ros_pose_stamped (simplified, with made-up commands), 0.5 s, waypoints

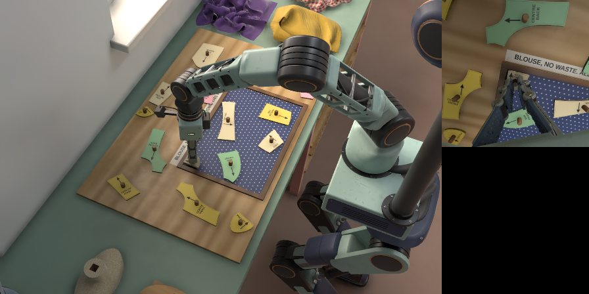R 489 138 48, 0 1 -100, 47 -88 0, 11. Base. Camera 62 887 1220, 25 -55 -80, -91 -42 0
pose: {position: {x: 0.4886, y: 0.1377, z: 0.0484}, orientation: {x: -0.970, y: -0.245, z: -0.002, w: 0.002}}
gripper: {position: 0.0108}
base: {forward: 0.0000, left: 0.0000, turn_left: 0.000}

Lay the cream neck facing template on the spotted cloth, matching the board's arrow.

pose: {position: {x: 0.4878, y: 0.1410, z: 0.0393}, orientation: {x: -0.969, y: -0.245, z: -0.002, w: -0.001}}
gripper: {position: 0.0000}
